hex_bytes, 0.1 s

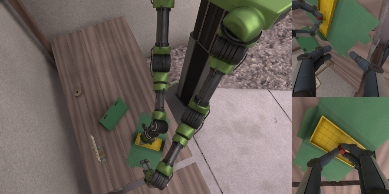R -29 1307 278, 0 100 0, 91 0 42, 3, tips 0 -10 144, 12 11 146, -12 9 146. L -52 1273 122, -38 72 58, 11 66 -74, 45, tips 0 32 145, 12 -30 147, -12 -30 146. Base. Camera 2194, -3 91 41, 100 3 0

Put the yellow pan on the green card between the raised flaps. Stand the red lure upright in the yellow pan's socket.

80380380B800800800FFF800800800800800800800800800800800800800800800A4E800800800800800800800800800800800800
